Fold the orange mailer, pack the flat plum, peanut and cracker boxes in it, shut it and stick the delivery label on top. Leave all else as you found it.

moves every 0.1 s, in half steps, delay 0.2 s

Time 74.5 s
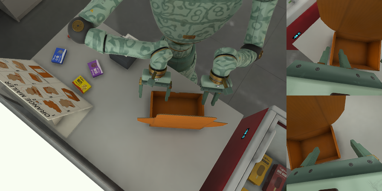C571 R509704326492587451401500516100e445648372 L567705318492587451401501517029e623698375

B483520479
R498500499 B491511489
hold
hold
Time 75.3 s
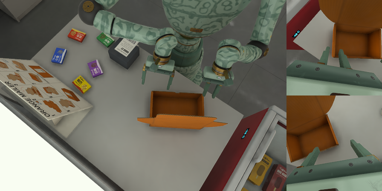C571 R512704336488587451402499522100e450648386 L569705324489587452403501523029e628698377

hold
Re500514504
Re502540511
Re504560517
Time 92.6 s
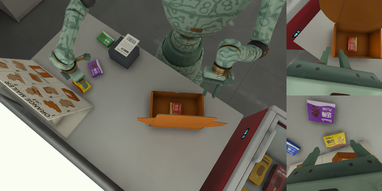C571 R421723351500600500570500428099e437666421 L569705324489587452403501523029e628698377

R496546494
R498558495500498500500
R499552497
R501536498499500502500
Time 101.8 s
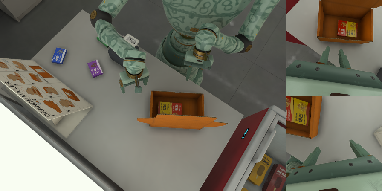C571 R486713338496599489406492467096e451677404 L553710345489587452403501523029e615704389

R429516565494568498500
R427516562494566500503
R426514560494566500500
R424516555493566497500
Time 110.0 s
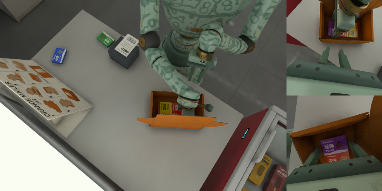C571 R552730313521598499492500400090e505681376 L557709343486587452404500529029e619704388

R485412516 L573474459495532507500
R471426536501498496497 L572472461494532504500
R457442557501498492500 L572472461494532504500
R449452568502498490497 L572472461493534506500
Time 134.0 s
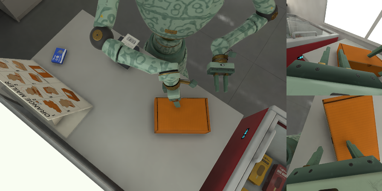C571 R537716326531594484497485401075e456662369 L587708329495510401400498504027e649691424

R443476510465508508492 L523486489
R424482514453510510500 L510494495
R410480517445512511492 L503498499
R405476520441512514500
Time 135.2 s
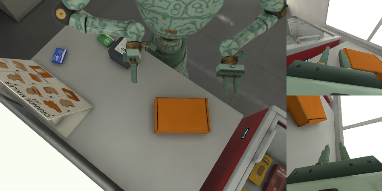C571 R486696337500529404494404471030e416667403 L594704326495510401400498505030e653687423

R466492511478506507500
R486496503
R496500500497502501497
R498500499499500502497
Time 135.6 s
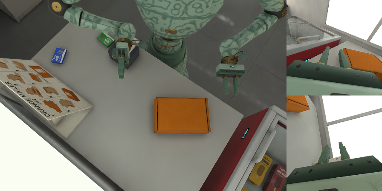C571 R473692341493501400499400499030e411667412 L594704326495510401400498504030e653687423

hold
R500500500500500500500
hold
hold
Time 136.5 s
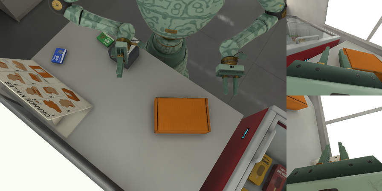C571 R472692344490500401500400500027e413667417 L592704325493510401400498507030e655687421

B486526456
B484530449
B482534442
B481537436
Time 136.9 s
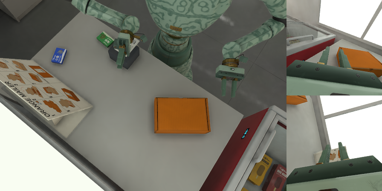C571 R472692357477500403500400500027e423667437 L589704322480510403402498520030e663687409

B480539432
B479541430
B479542428
B479541429
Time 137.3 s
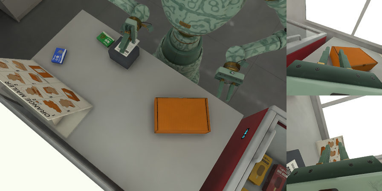C571 R474692378457500410500400500027e443667466 L581704319460510409408498540030e672687389

R500500500 L500500500 B479541430
B480540432
B481537436
B482534442
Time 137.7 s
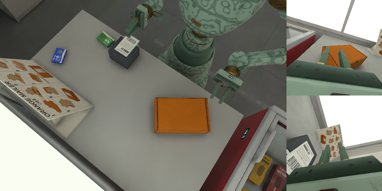C571 R482692398438500421500400500027e470667491 L574704318441510420419498559030e677687366

B484531447
B486527453
B488521462
B491516471
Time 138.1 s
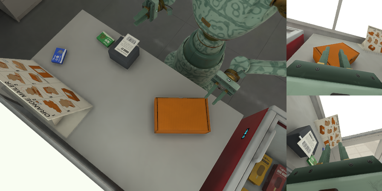C571 R491692412426500433500400500027e494667506 L568704318429510431430498572030e678687348

B494511480
B496506490
hold
hold
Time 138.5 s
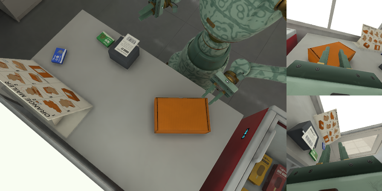C571 R494692417422500438500400500027e503667511 L565704318424510436435498576030e677687342

hold
hold
hold
R506498496
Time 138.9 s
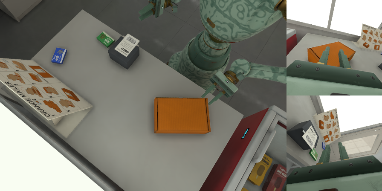C571 R494692418422500438500400500027e504667511 L565705318424510436435498576030e677687341

R508500490
R511500489
R510498491
R507498494
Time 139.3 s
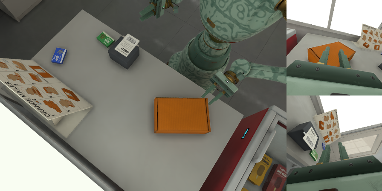C571 R496692416422500438500400500027e504668509 L565705318424510436435498576030e677687341

hold
hold
hold
R495514496
R488534493
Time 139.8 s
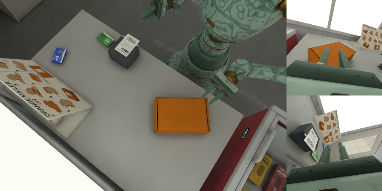C571 R497692415422500438500400500027e504669508 L565704318424510436435498576030e677687341

R482560487
R477582483e505526470
R478592485e506530466
R483590487e512534468
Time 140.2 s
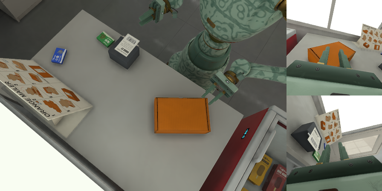C571 R493702413422500438500400500027e505673504 L565704318424510436435498576030e677687341

R481564482e508524469
R475534476e498510471
R473514475e494502476
R477502481e494498483
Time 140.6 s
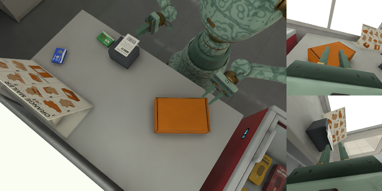C571 R489718409422499438501400501027e507679497 L565704318424510436435498576030e677687341

R487498489
hold
hold
R499498502500500500473
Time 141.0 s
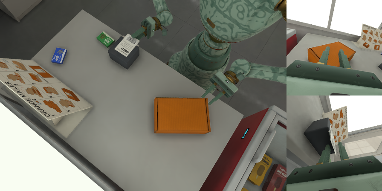C571 R485720405422500438500400500027e506678495 L565704318424510436435498576030e677687341

hold
hold
R502498501
hold
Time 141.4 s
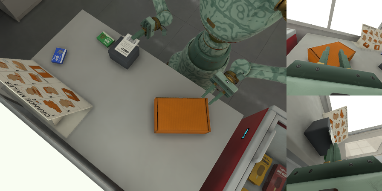C571 R484719405422500438500400500000e506678495 L565705318424510436435498576030e677687341

hold
hold
hold
R505486504
R508470507
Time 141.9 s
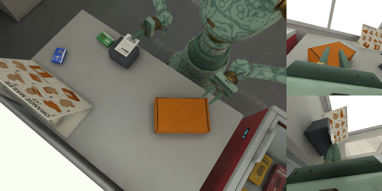C571 R484719405422500438500400500000e506678495 L565704318424510436435498576030e677687341

R514452508
R520440497500498500500
R532448465502492501500e487484484
R545464431504486500500e488494453
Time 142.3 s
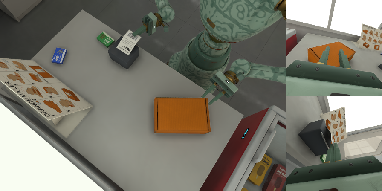C571 R488710406422500437500400500000e505675498 L565704318424510436435498576030e677687341

R551472415504484500500e491502439
R554476413504484500500e495504434
R555480416505484498500e498504431 L497498497502504494500
R558480415503482497500e501502430 L490498492504508489497
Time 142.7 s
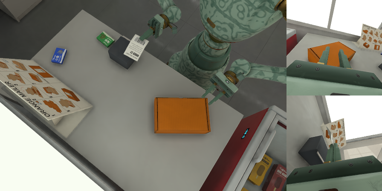C571 R498703389430503429500400496000e503675486 L565705318424510436435498576030e677687341

R560482416504482500500e503500429 L480496484507512477500
R560486416504482500500e507498426 L472496479511518466497
R558490415505482498500e511496425 L464496476514524458500
R560492416505484498500e515494427 L461496473516528452497
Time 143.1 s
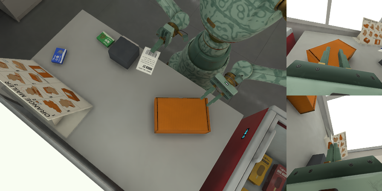C571 R510700372438506421499400493000e503675474 L562704316422523442441503581024e676683335

R560494416505484498500e520490424 L462494471517530449500
R560500416505482498500e522488425 L467494468518530447497
R557504417505482498500e525488428 L469492469520528448500
R558508415505482498500e531486428 L469490469520528448497
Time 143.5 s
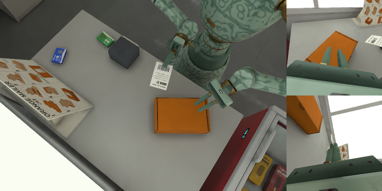C571 R523699353449510415499401490000e507674457 L554703309427557462461511592018e666666315

R554512413505482498500e535484430 L470490472520530448500
R551516415505482498500e541482432 L471490474519530449500
R548520418505484498500e546484434 L474488479517528455500
R544522423504484500500e548486441 L478488483512522462497
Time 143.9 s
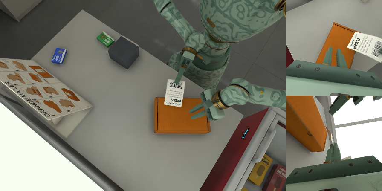C571 R535701334461513409499401486000e514672441 L548702301450586486486508599015e650660308

R533518442504488500500e538490456 L485492488508516473500
R520510465503492499500e525492473 L492494493504510482500
R508506486 L497496497
R501502498
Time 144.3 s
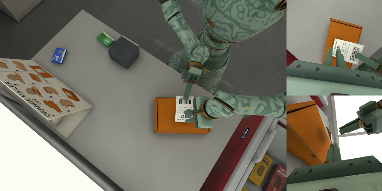C571 R544705318470516406500401483000e524669428 L544700297472596500503500600012e630660306

hold
hold
R498510499
R496520500 L502500501
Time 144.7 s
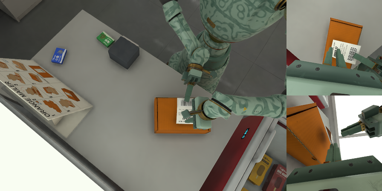C571 R544705317471516406500401483000e526668426 L543700297474597501504500600012e628659306

R496530500 L504514501
R494536498 L503532503
R494534498 L503556503
R496524500 L505572504e508538514
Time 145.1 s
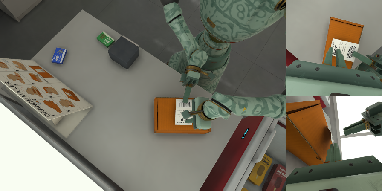C571 R543712317471516406500401483000e528672426 L544703297474597501504500600012e629660306

R499514502 L506564502
L502546501500498500500
L499530502
R499498502 L501522503500500500500
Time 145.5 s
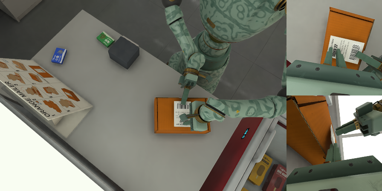C571 R542716317471516406500401483000e530673426 L544717297474597501503500600012e630667309

L502512501
hold
hold
R499494502500498500513
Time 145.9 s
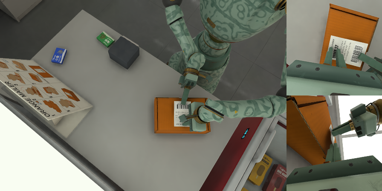C571 R542715317471516406500401483000e530673426 L544719298474596501503500600012e630668309

R500488504
R503490516
R503494533500500500506e473498520
R493490547e462496528
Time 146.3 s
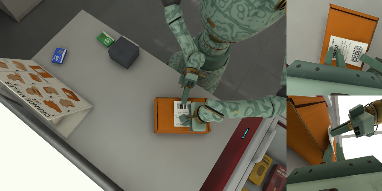C571 R543714318472516406500401483013e528673428 L544719298474596501503500600012e630668309

R480484552500502500515 L502508501
R457472552 L500494504
R438466545500500500506 L502478511
R444470535e450466537 L503476533
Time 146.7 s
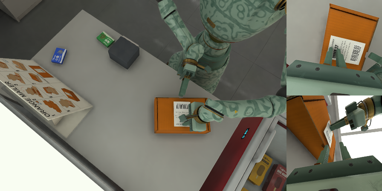C571 R538710329471517406499402483034e517671436 L544719298474597501503500600012e630668309

R463478525 L502488552
R482488513 L502506541
L500518522
L501522509
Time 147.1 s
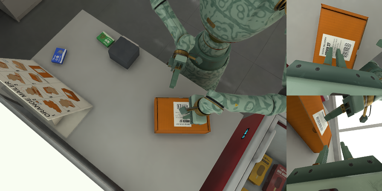C571 R529706335471517406500402483040e509666442 L545716306474597500503500600012e631667309

L501520503
R500498500 L502512501
L502508501
L501492503
